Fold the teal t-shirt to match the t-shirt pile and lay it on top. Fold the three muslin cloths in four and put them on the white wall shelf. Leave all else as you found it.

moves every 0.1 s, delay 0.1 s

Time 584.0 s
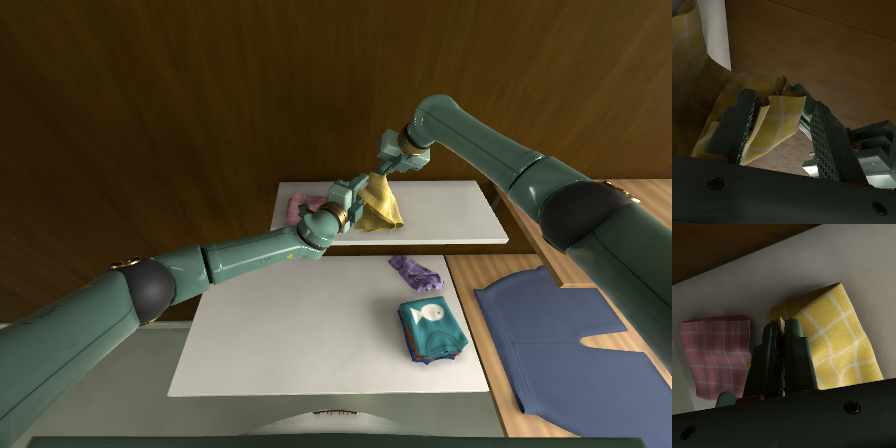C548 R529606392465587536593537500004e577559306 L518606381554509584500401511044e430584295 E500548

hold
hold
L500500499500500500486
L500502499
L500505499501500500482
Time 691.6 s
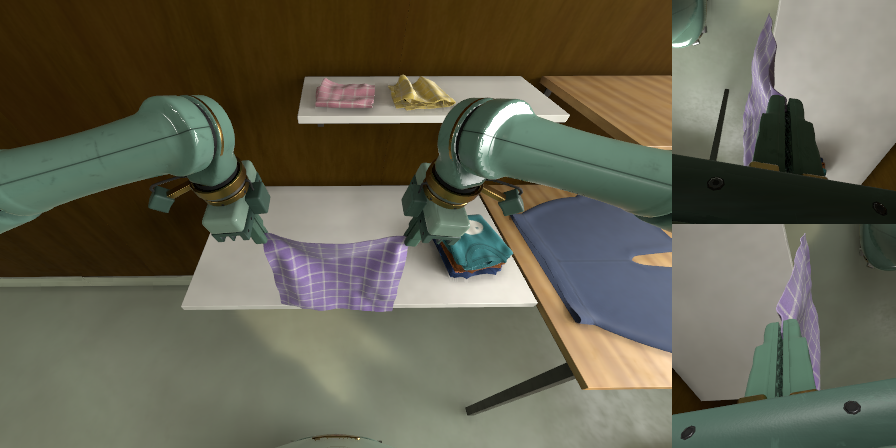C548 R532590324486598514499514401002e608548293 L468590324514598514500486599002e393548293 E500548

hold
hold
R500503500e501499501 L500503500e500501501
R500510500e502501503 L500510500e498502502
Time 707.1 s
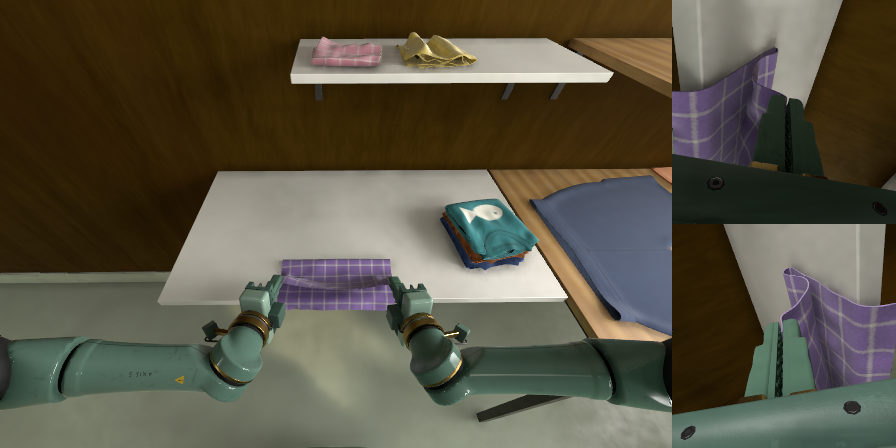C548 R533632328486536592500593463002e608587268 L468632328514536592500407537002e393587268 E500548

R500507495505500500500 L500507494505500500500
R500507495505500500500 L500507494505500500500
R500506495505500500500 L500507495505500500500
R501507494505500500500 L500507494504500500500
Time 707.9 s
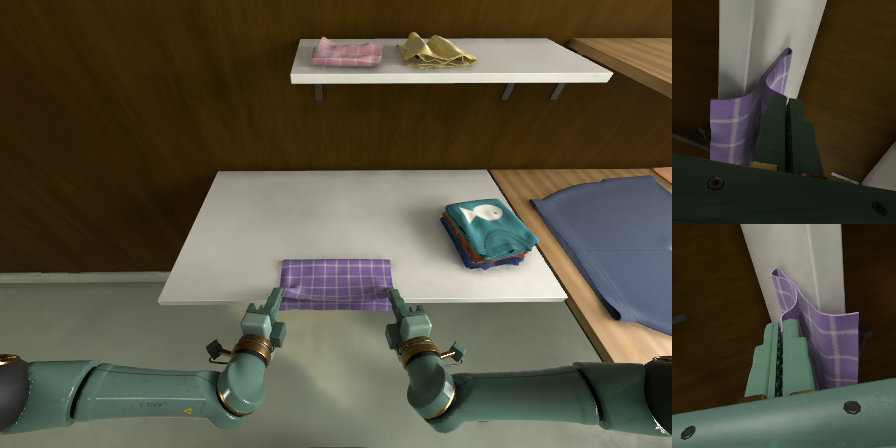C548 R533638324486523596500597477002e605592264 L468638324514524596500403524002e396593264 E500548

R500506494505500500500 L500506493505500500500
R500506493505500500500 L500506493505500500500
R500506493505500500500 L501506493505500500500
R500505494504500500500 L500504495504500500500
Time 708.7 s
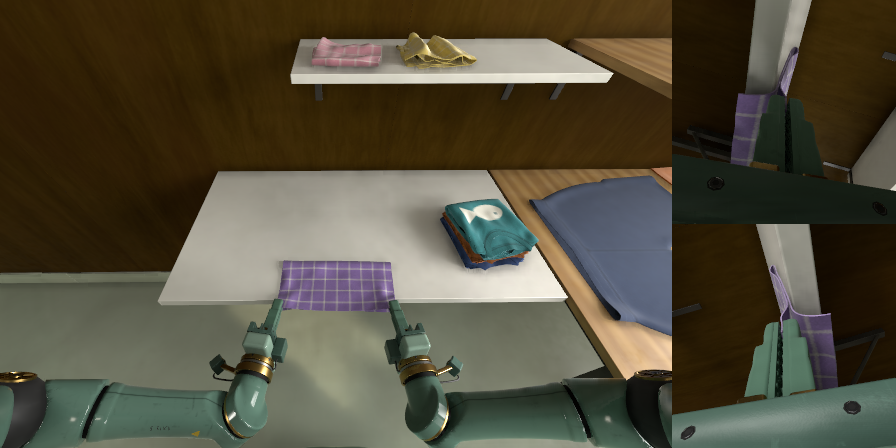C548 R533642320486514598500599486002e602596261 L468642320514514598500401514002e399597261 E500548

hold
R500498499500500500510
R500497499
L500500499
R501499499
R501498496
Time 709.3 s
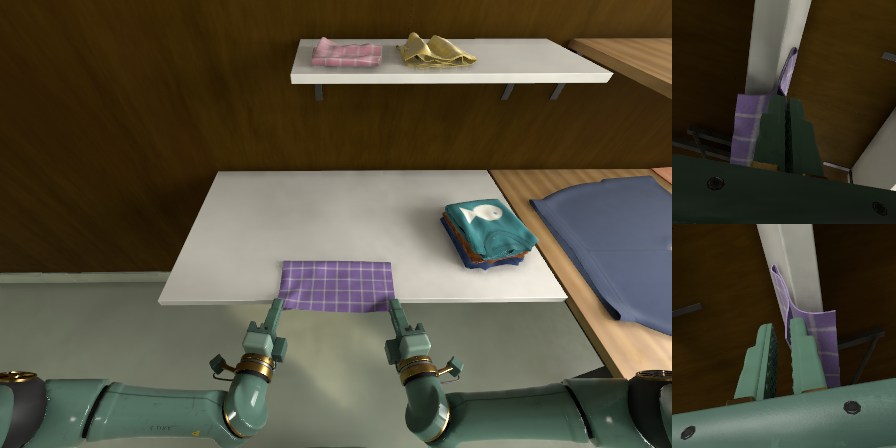C548 R533641320486514598500599486012e602596261 L468642320514514598500401514002e399597261 E500548

R501498491
R502499486
R502499483500500500503
R502499488
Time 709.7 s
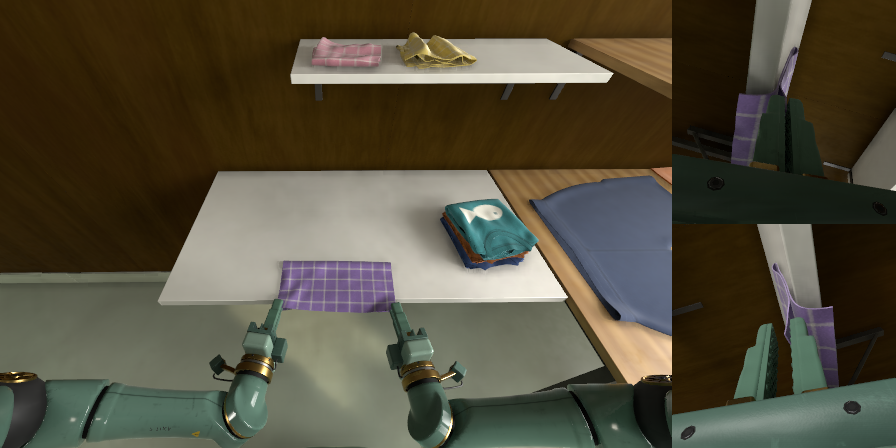C548 R533641316486514598500599486012e604596258 L468642320514514598500401514002e399597261 E500548

hold
hold
hold
hold
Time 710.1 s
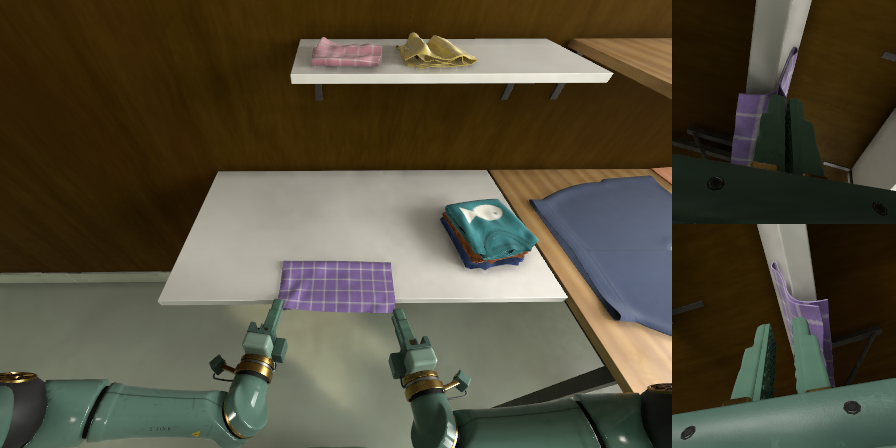C548 R534641314486514598500599486015e604597258 L468642320514514598500401514002e399597261 E500548

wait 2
R499495499499498497500
R497489498497496494507
R495483498495493491500e512484512
R493479498494491488505e513480516
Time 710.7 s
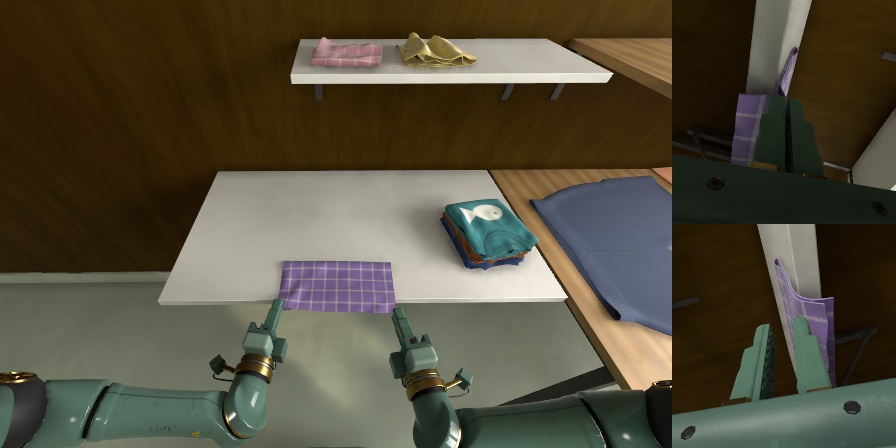C548 R533638313483518597506598483022e607593260 L468642320514514598500401514002e399597261 E500548

R492480499493491486500
R491483500493491486503
R490487500493490486500
R489491501493490487500
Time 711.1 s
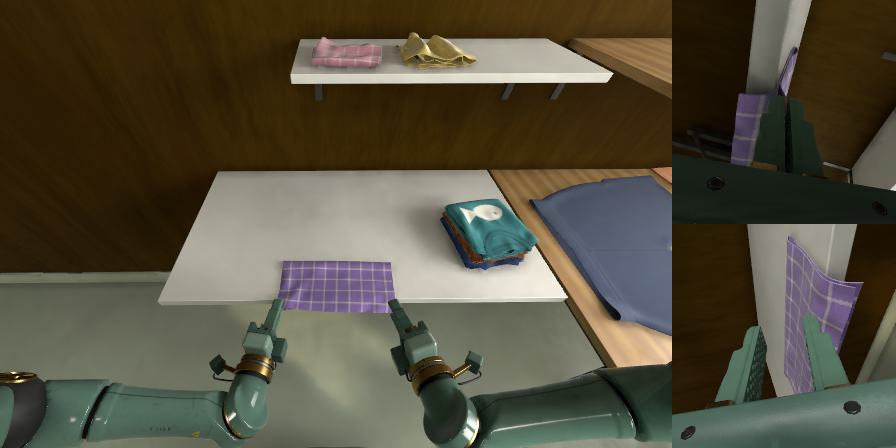C548 R529630313476531592528593476030e610586266 L468642320514514598500401514002e399597261 E500548

R486494503492491487500
R483496505492491486500
R482496508493491486500e488488525
R480496510493490486503
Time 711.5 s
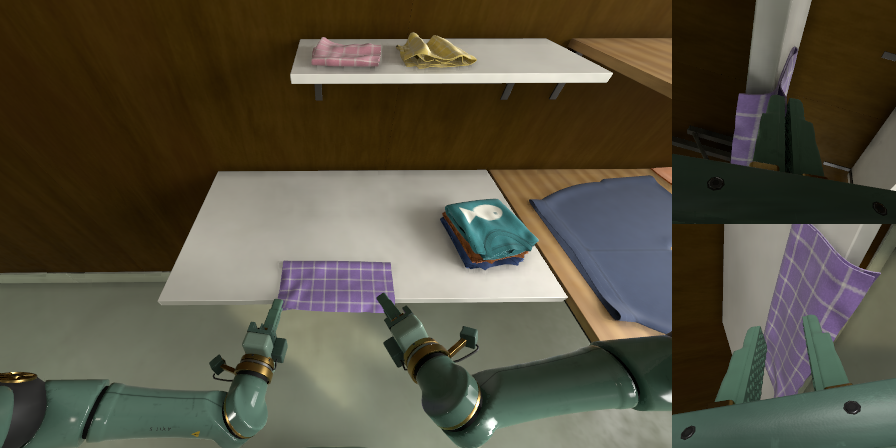C548 R523628314472546584549582471030e608581275 L468642320514514598500401514002e399597261 E500548

R479497512493490486500
R478497513492491486500
R476497514492491487500
R475497516492491487500
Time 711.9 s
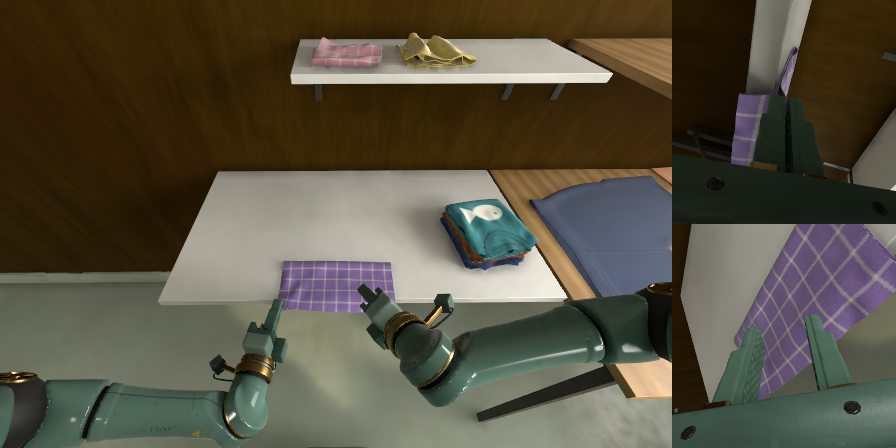C548 R514627319471560574568567471033e599576286 L468642320514514598500401514002e399597261 E500548

R475497516492490486500
R475497516493490486500
R474498517493491486500e466477526
R475498517492491486503
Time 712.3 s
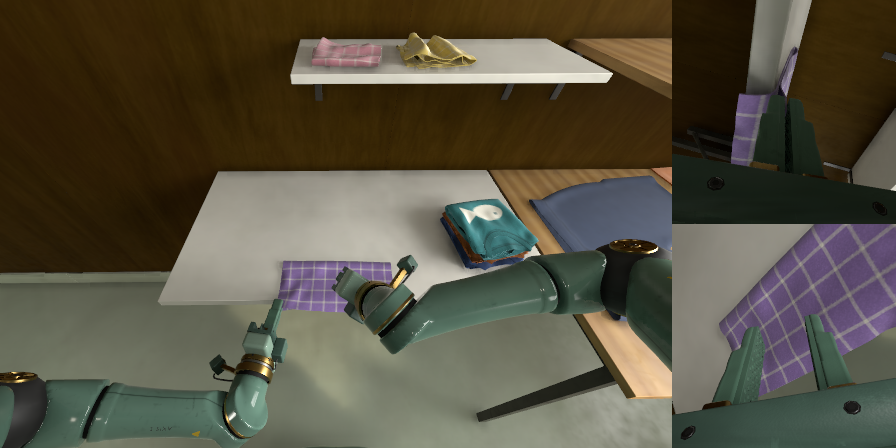C548 R504626326475573564584549476033e586568297 L468642320514514598500401514002e399597261 E500548

R475498516492491486500
R475498515492491487500
R476499514493491487500
R477500513493491488500
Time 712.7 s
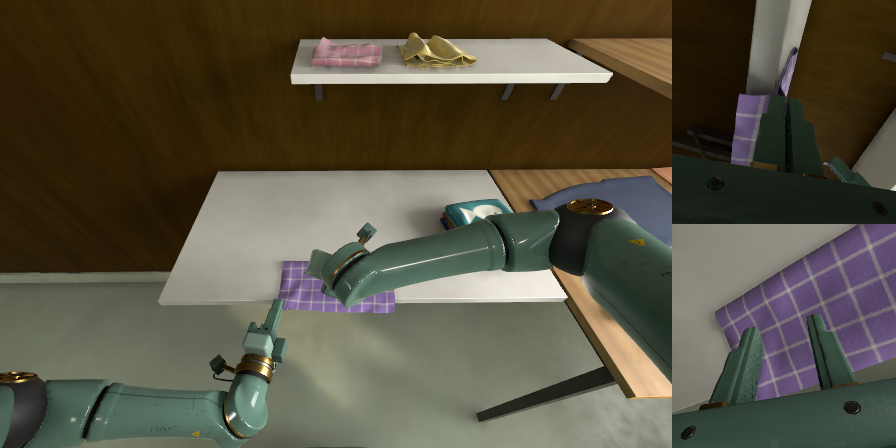C548 R493626333483584552594529483036e570560304 L468642320514514598500401514002e399597261 E500548

R478502512494493490500
R478505511496494491500
R478509511497495492500
R478513510496495493500
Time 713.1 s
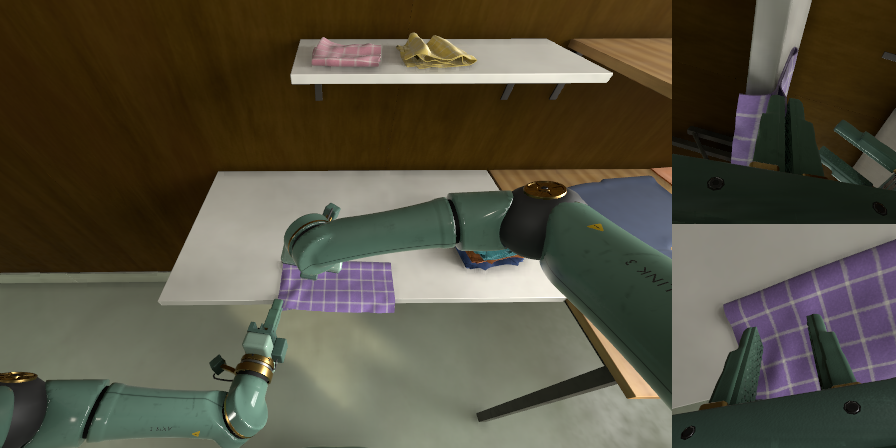C548 R484627338492589544599514491036e556559305 L468642320514514598500401514002e399597261 E500548

R479516510496495493500
R480517510497495493500
R483515508498496494500
R488510505498497496500
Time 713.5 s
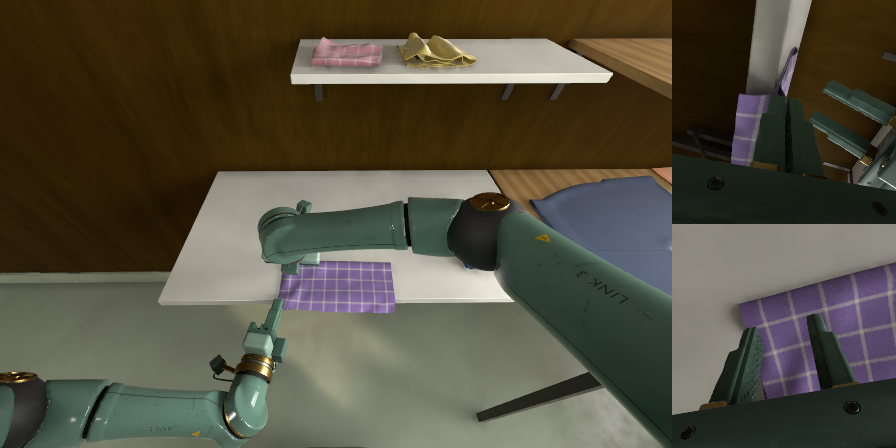C548 R475634342498592538600503498036e541562301 L468642320514514598500401515002e399597261 E500548

R494505502499498498500
R498502501
hold
hold
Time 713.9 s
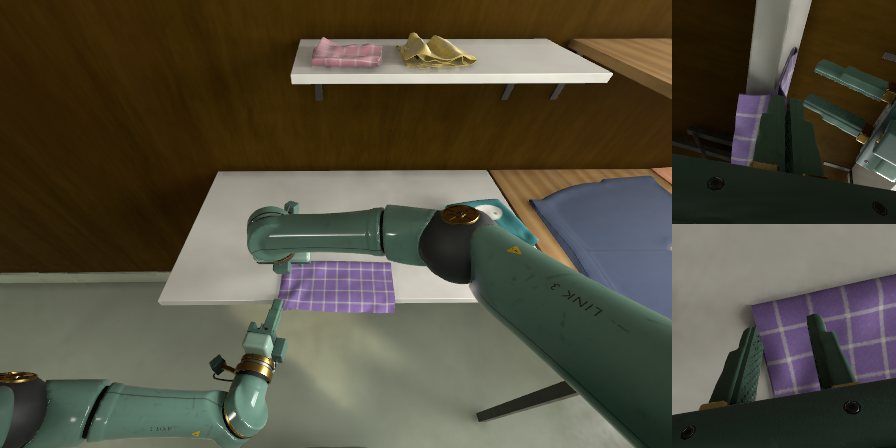C548 R473636343500593537600500500036e538563300 L468642320514514598500401514002e399597261 E500548

R500502502
R500505505
R500508506
R500510506501500501500
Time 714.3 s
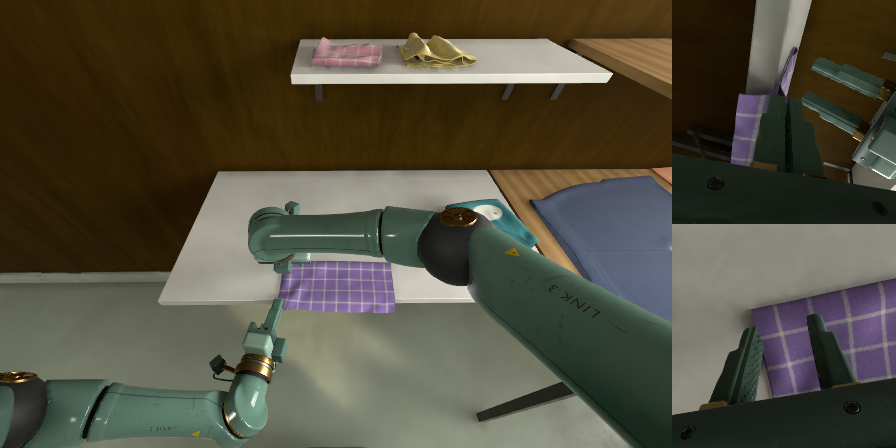C548 R473638345500593537600500500036e536564299 L468642320514514598500401514002e399597261 E500548

R500510504
R501509502501500500500
R500506501
R500503501
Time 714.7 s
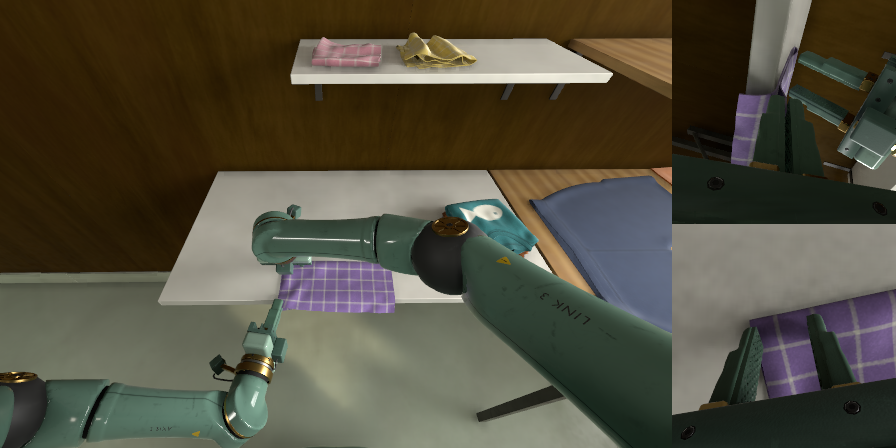C548 R473642346500593538600500500036e535567297 L468642320514514598500401514002e399597261 E500548

R500501500
hold
hold
R500501500
R500502500
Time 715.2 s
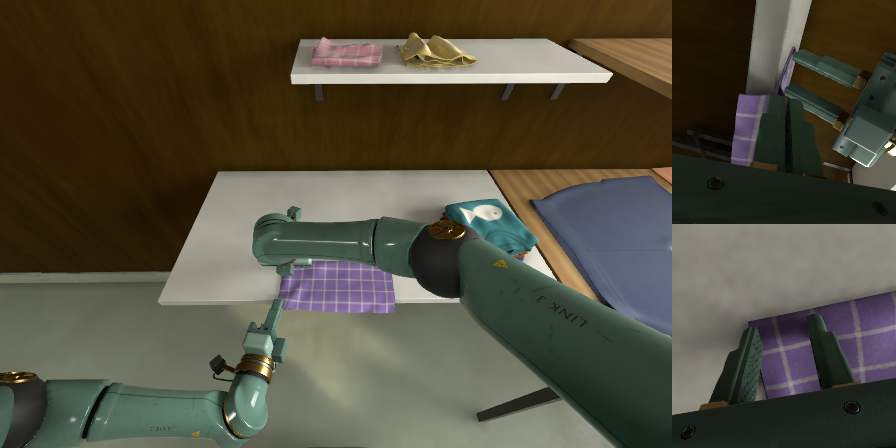C548 R473643347500593538600500500036e535567297 L468642320514514598500401514002e399597261 E500548

R500502500
R500502501
R500503501
R500503501
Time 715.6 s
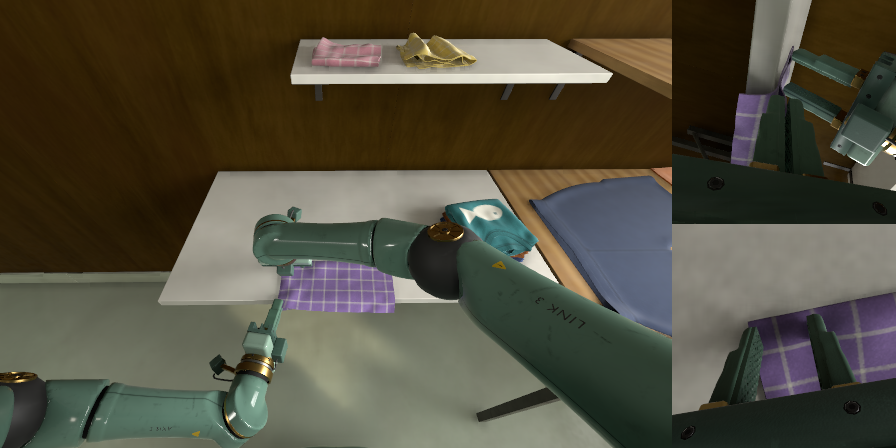C548 R472643347500593538600501500036e534567297 L468642320514514598500401514002e399597261 E500548

hold
hold
R501503500
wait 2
R501503500500500500495
hold
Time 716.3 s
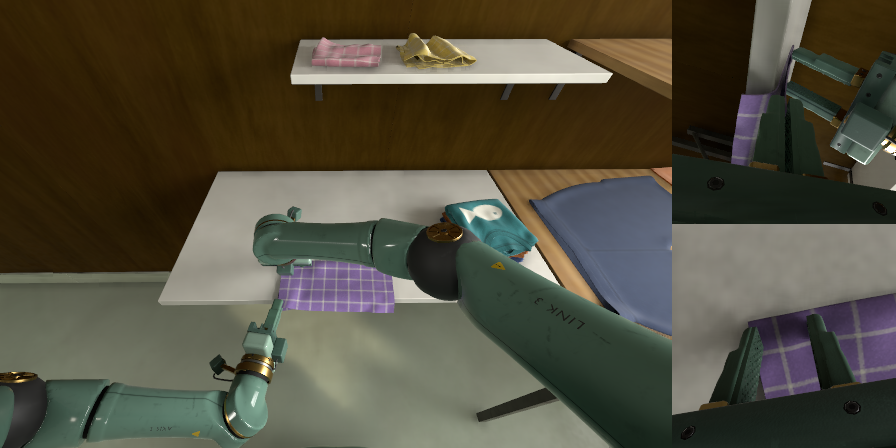C548 R472644347499592538600501500036e534567297 L468642320514514598500401514002e399597261 E500548

hold
hold
R501503500500501499496
hold
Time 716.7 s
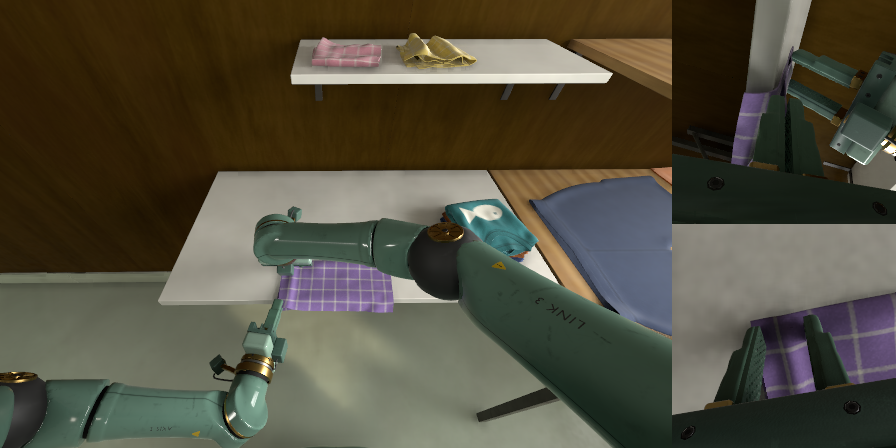C548 R472643347499592538600501500028e534567297 L468642320514514598500401514002e399597261 E500548

hold
hold
R501503500499500500496
hold
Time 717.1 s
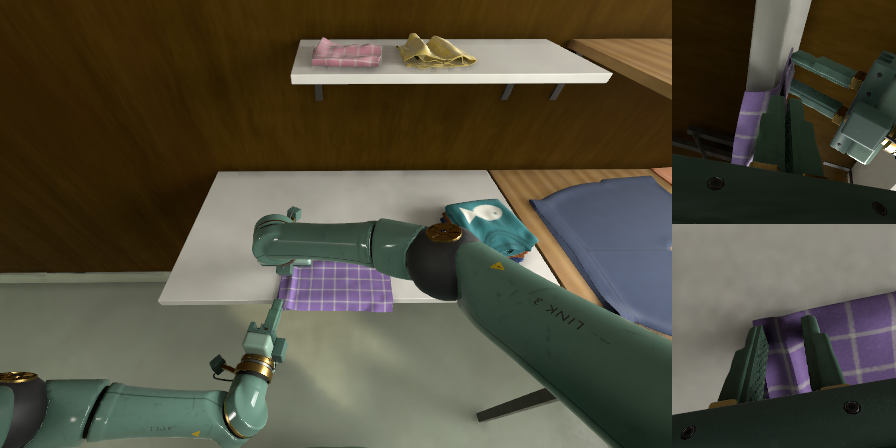C548 R472643347499592538600501500024e534567297 L468642320514514598500401514002e399597261 E500548

R502503500
R502503500500500499500
R502504500500500499495
hold
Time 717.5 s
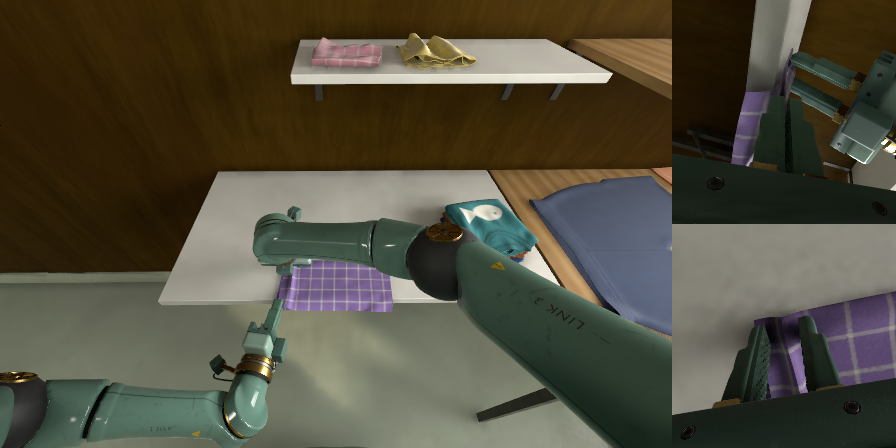C548 R472643347499593538600501500020e534567297 L468642320514514598500401514002e399597261 E500548

R502503500
hold
R502503500500500499495
hold
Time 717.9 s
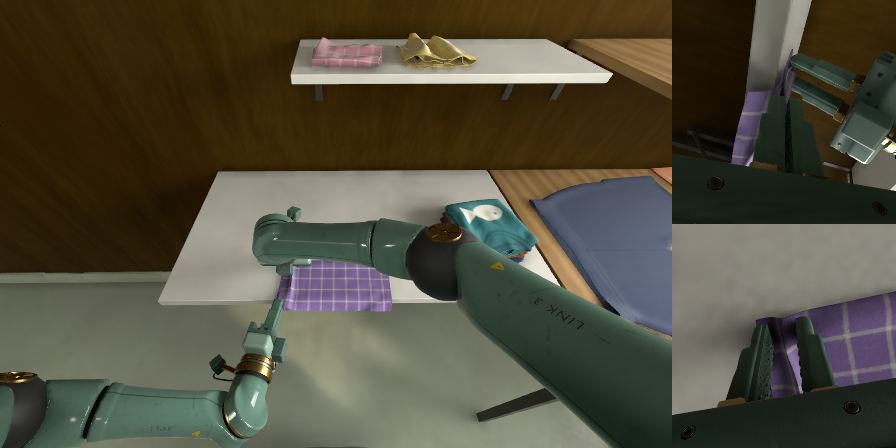C548 R472643347499593538600501500015e534567297 L468642320514514598500401514002e399597261 E500548

hold
R502504500
R502504500500501500496
R502503500
hold
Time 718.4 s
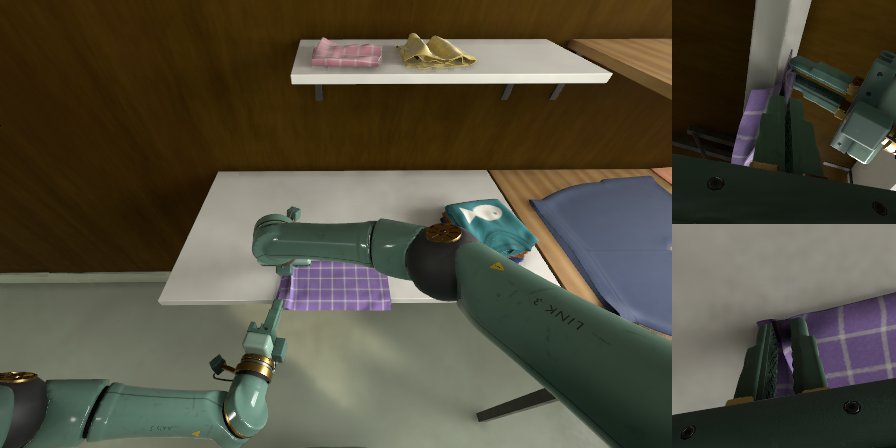C548 R472643347499592538600501500012e534568297 L468642320514514598500401514002e399597261 E500548

R502503500499500499500
R502504500499500499496
hold
R502503500
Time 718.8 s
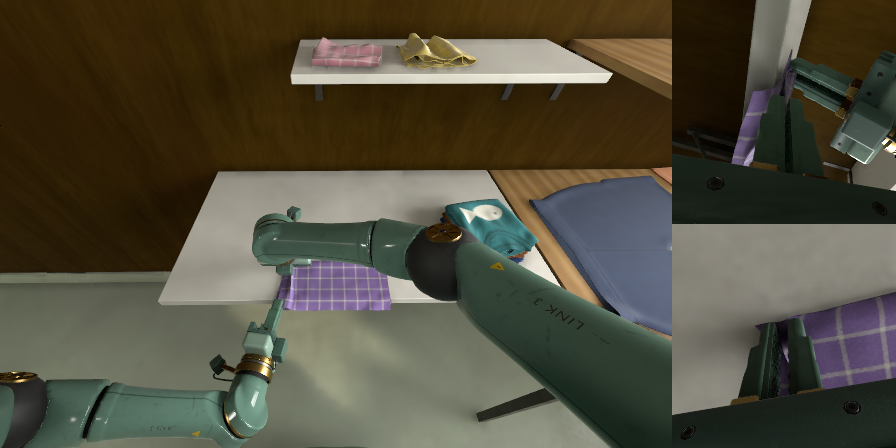C548 R472644347499593538600501500008e534568297 L468642320514514598500401514002e399597261 E500548

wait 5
R502504500
hold
R502503500
hold
hold
hold
R502504500
hold
R502503500
hold
hold
R502504500
hold
R502503500
hold
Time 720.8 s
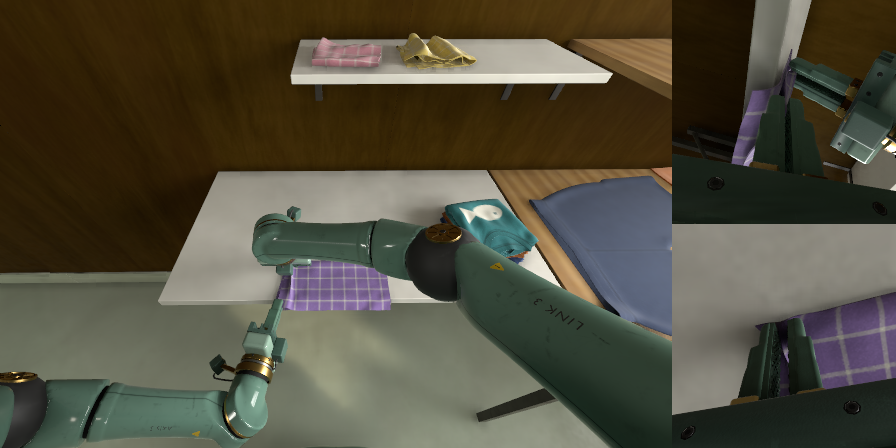C548 R472643347499593538600501500008e534568297 L468642320514514598500401514002e399597261 E500548

hold
hold
hold
R502504500
hold
hold
R502503500
hold
hold
hold
R502504500
hold
R502503500
hold
hold
hold
R502504500
hold
R502503500
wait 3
R502504500
hold
R502503500
hold
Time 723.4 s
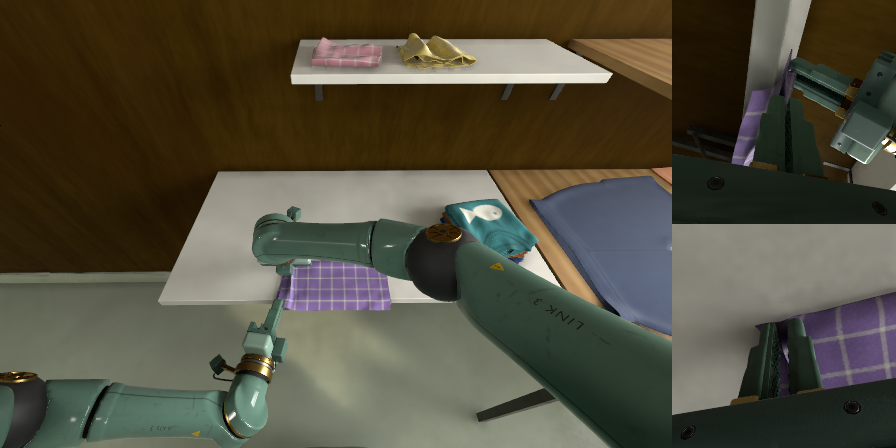C548 R472643347499593538600501500008e534568297 L468642320514514598500401514002e399597261 E500548

hold
hold
R502504500
hold
R502503500
hold
hold
hold
hold
R502504500
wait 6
R502503500
hold
hold
hold
hold
hold
R502503500500500500504
R502504500
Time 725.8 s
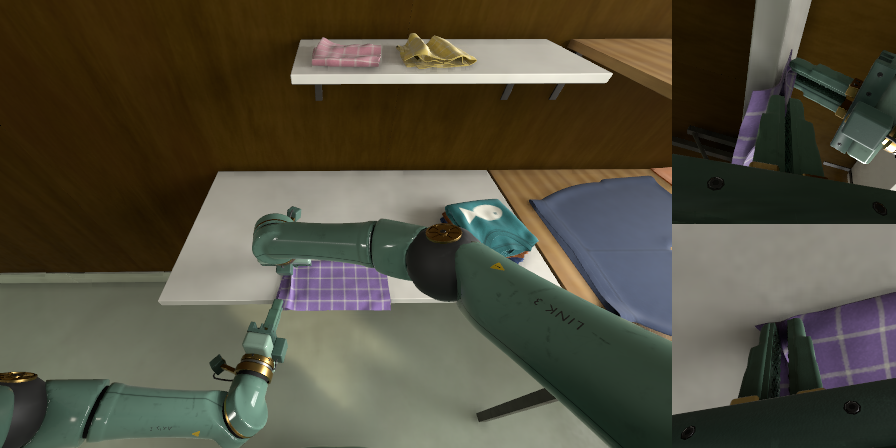C548 R472643347499593538600501500009e534568297 L468642320514514598500401514002e399597261 E500548

hold
hold
R501503500500500499494
R501503500500500499494
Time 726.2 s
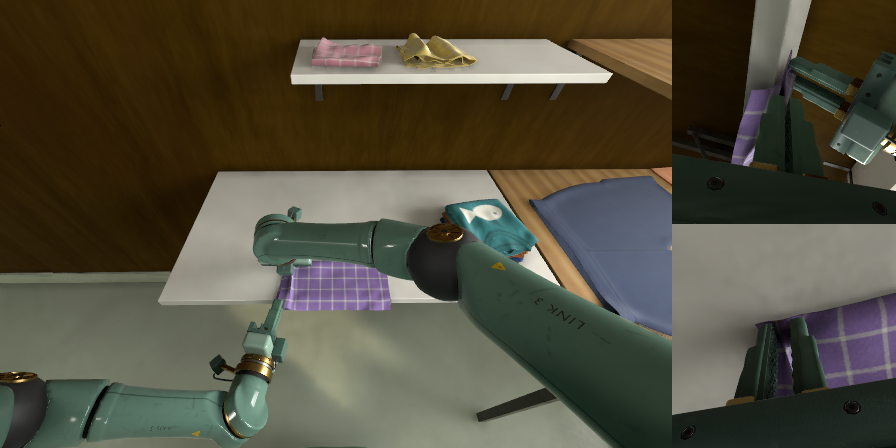C548 R472643347499592538600501500008e534568297 L468642320514514598500401514002e399597261 E500548

hold
hold
hold
hold
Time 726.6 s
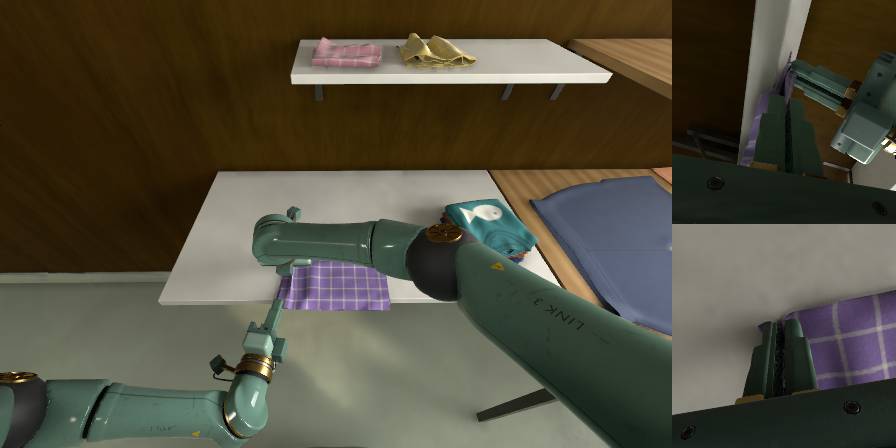C548 R472643347499592538600501500004e534568297 L468642320514514598500401514002e399597261 E500548

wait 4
R502502500
hold
R501503500
hold
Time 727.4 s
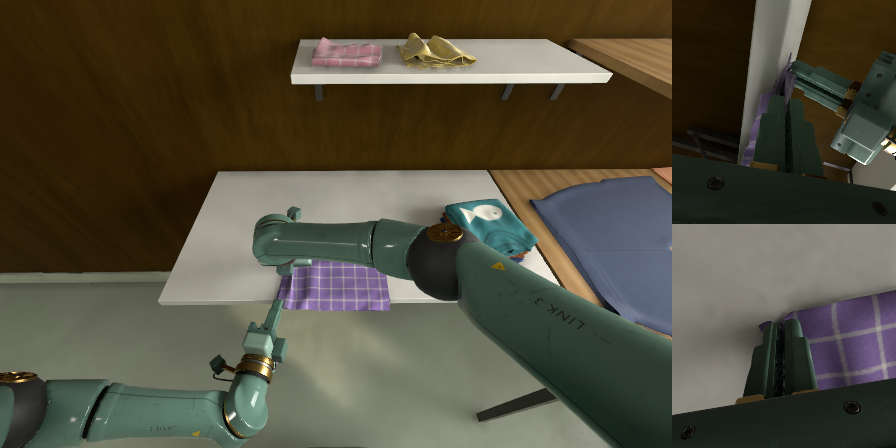C548 R472643347499592538600500500004e534568297 L468642320514514598500401514002e399597261 E500548

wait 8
R501502500
hold
R501503500
hold
hold
hold
hold
hold
hold
R501502500
hold
R501503500
hold
hold
hold
hold
hold
hold
R501502500
hold
R501503500
hold
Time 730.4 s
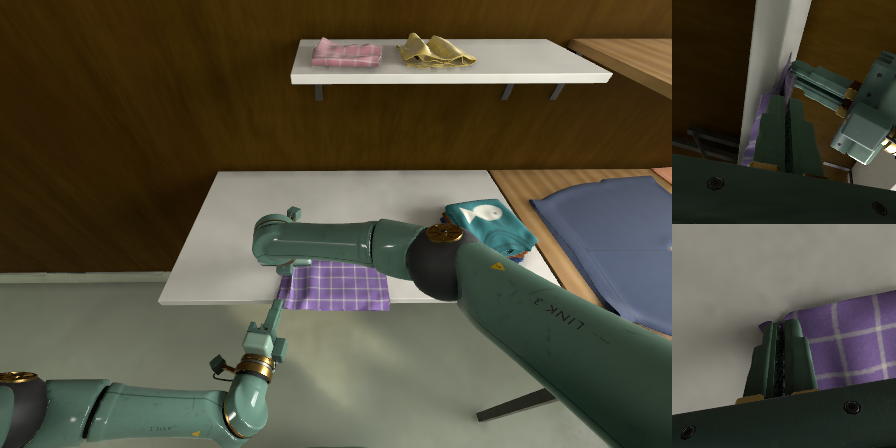C548 R472643347500592538600500500003e534568297 L468642320514514598500401514002e399597261 E500548

hold
hold
hold
hold
R501502500
hold
R501503500
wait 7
R500500500
hold
hold
hold
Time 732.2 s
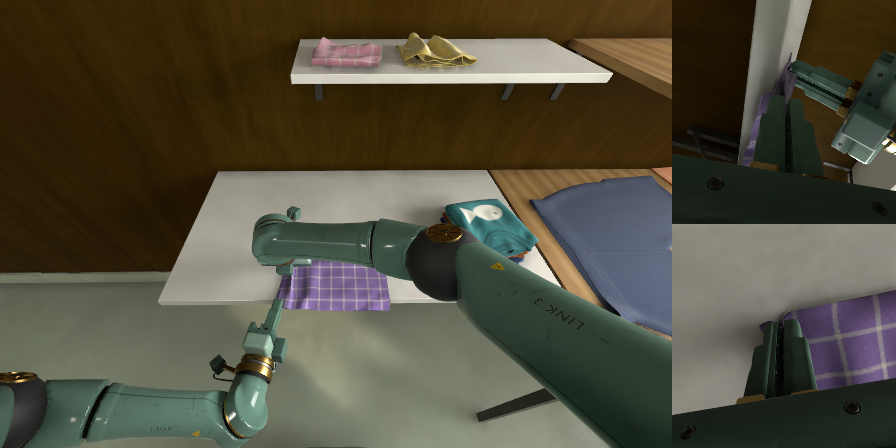C548 R472643347500592538600500500003e534568297 L468642320514514598500401514002e399597261 E500548

hold
R500500500500500500507
hold
hold
R500500500500500500497
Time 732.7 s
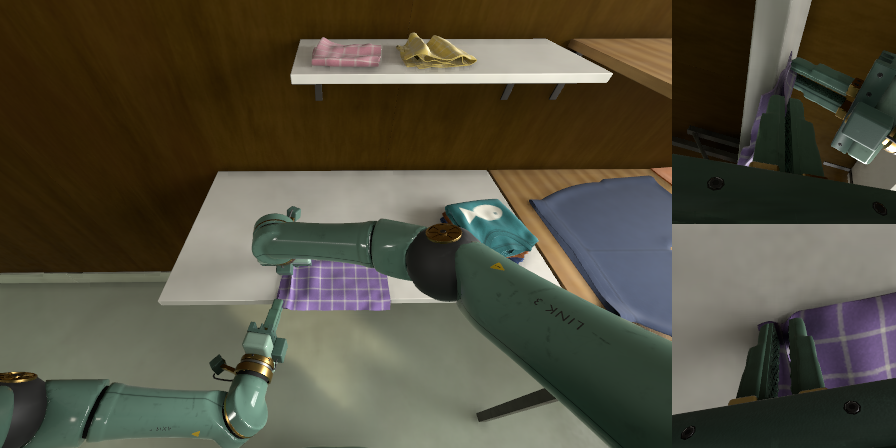C548 R472643347500592538600500500010e534568296 L468642320514514598500401514002e399597261 E500548

hold
hold
R501500500500500500505
hold
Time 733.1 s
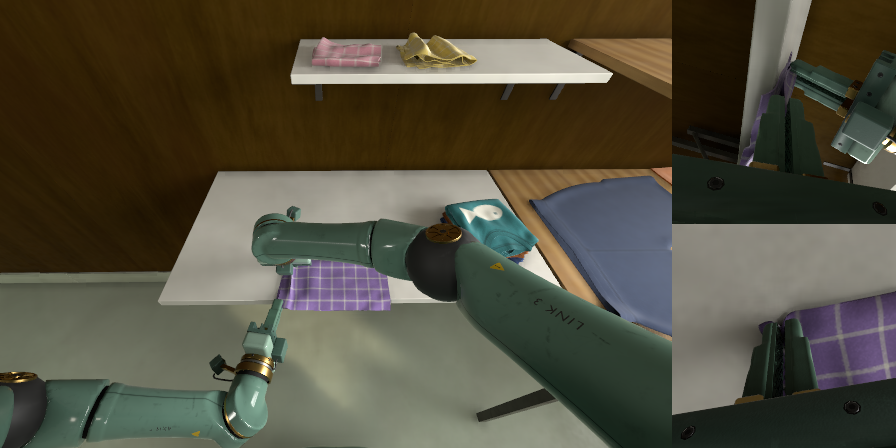C548 R472643347500593538600500500007e534568296 L468642320514514598500401514002e399597261 E500548

R500500500
hold
hold
R500500499500500500492
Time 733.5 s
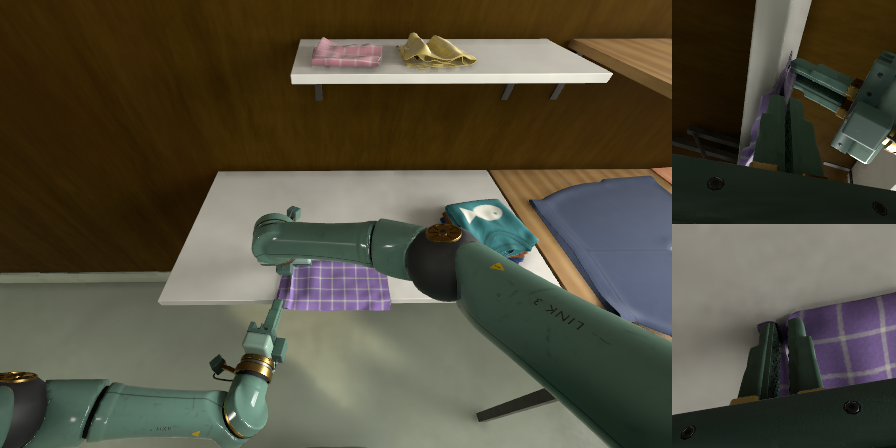C548 R472643347500593538600500500008e534568296 L468642320514514598500401514002e399597261 E500548

hold
hold
hold
hold
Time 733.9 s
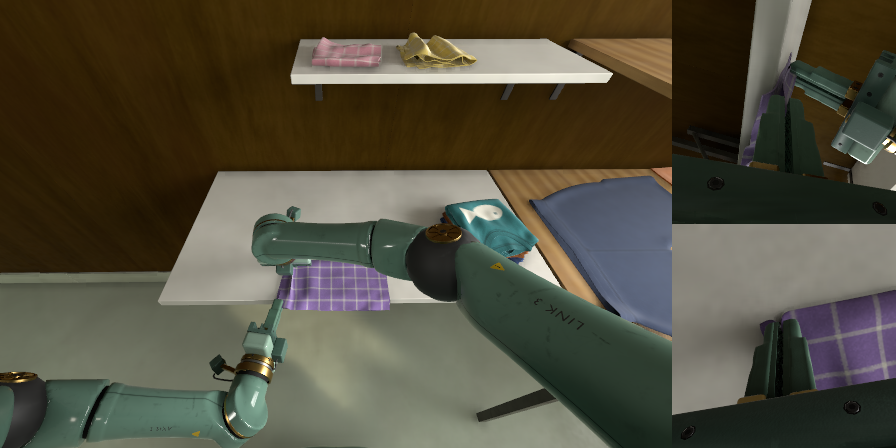C548 R472643347500593538600500500002e534568296 L468642320514514598500401514002e399597261 E500548

hold
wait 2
L500499500500500500508
L500498500
L500497499501500500510
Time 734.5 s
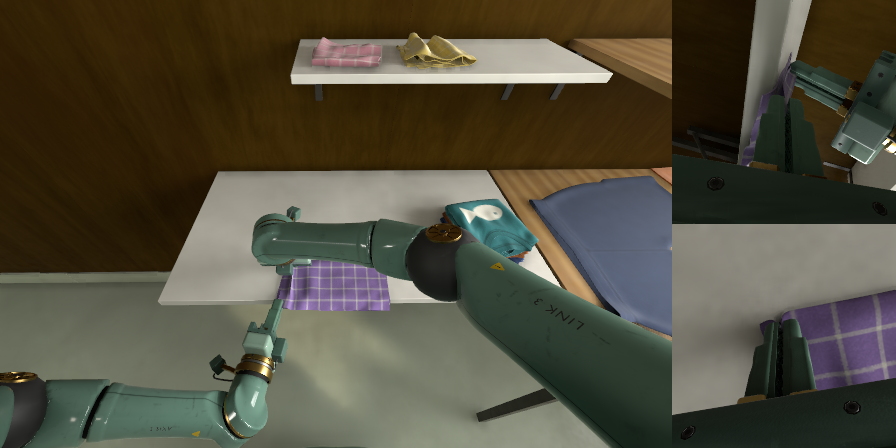C548 R472643347500593538600500500002e534568296 L468642320514514598500401514010e399597261 E500548

L499498496503501500500
L499499493504502500503
L499500489505502500500
L499500487506502500506
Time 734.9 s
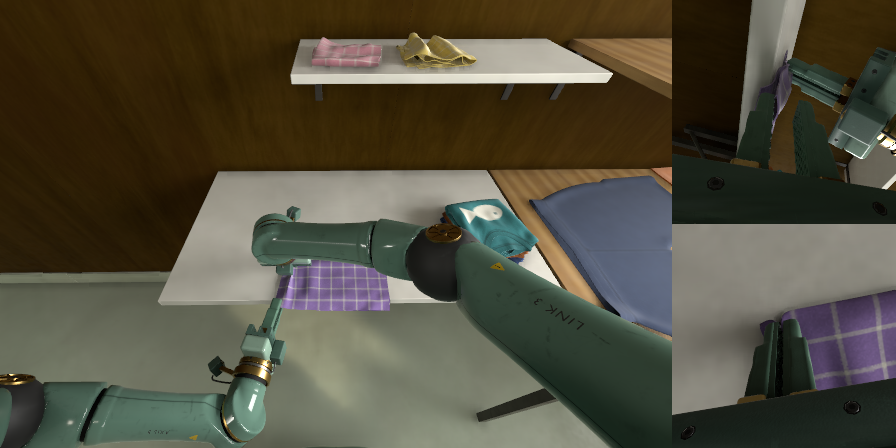C548 R472643347500593538600500500002e534568296 L468641319515511598500401511017e398597260 E500548

L500502487507502500500
L500503488507502500505
L501505489507502500500
L500506490507502500510
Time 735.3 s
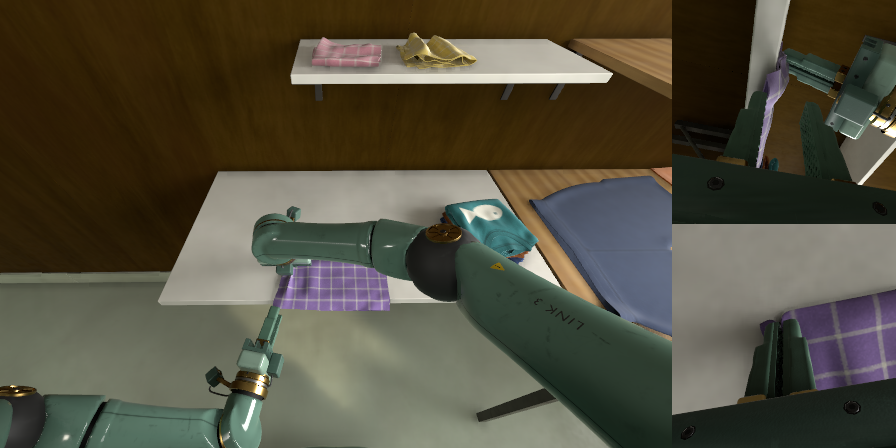C548 R472643347500593538600500500002e534568296 L468642313518501598500400501028e400599256 E500548

L501508494507502500500
L500508497506502500506
L500507500505501500500
L500506500503501500500
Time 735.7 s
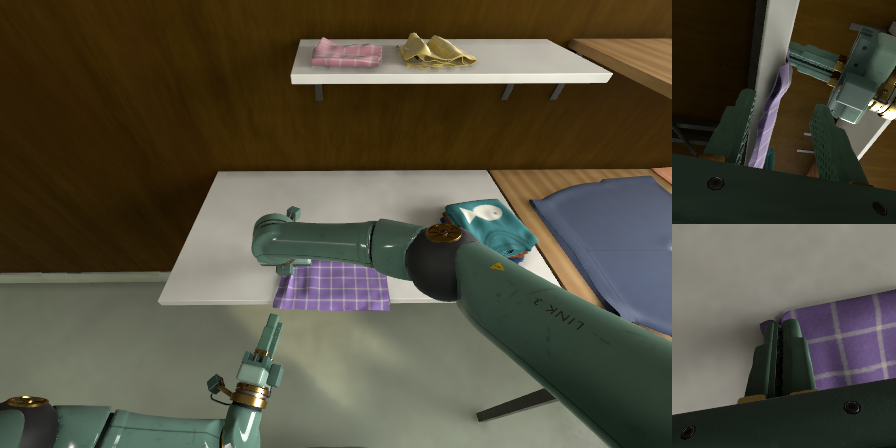C548 R472643347500593538600500500002e534568296 L468646311521492597500400491044e403602254 E500548

hold
hold
hold
hold
hold
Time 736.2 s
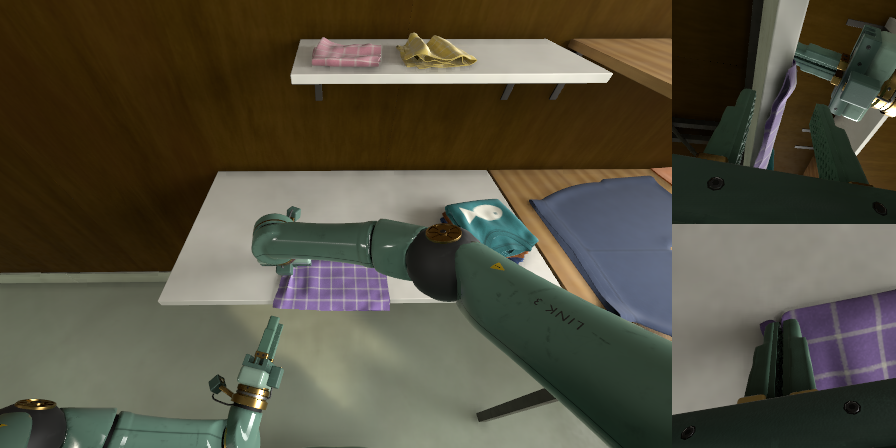C548 R472643347500593538600500500002e534568296 L468647311521490597500401490044e404603254 E500548

L501500501
hold
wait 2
R501501500 L499499502499500500500
R501502499 L498498506498500500496
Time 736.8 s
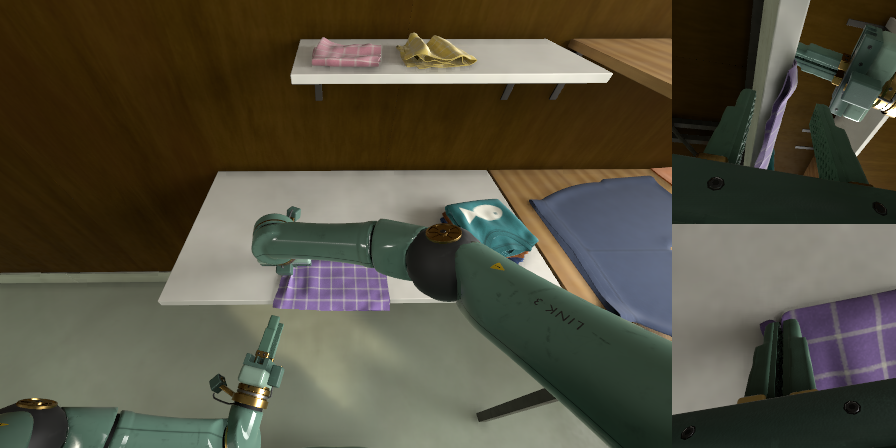C548 R472643347500593538600500500002e534568296 L468647311521490597500401490044e404602255 E500548

L497497510496500500500
R501501499 L497498513495500500497
L497498513495499500500
R501500500 L498498512e497494510
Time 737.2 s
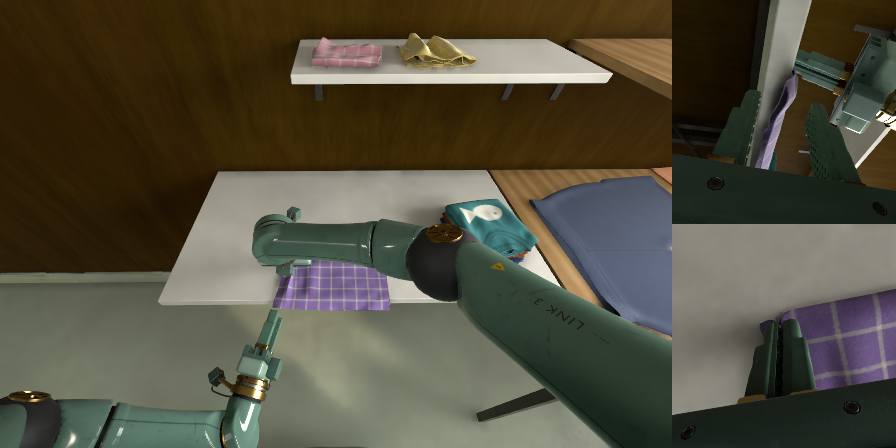C548 R472643347500592538600500500002e534568297 L467646316521495598500400495037e401600257 E500548

L499498511498500500500
L500498510499500500487
R500500499 L500495505
R500500498 L500493501500500500495
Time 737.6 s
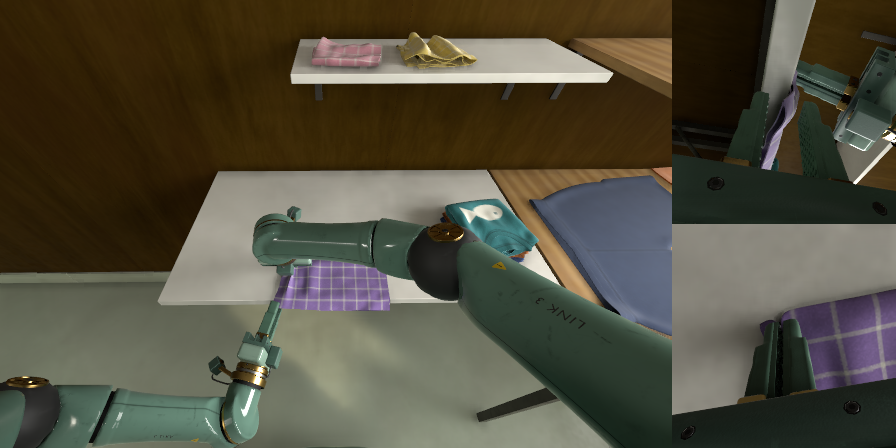C548 R473643347500593538600500500002e534567297 L466645320521498598500400498024e401598260 E500548

R500500497 L500494500
R500500497 L500497500
R500500496
R500500496
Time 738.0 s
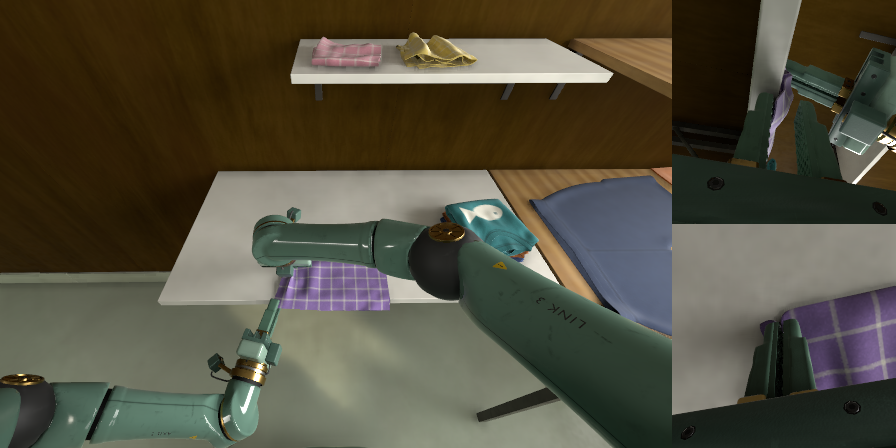C548 R472643346500592538600500500002e535568297 L466643320521498598500400498019e400598260 E500548

hold
hold
hold
hold
L500502500500500500491
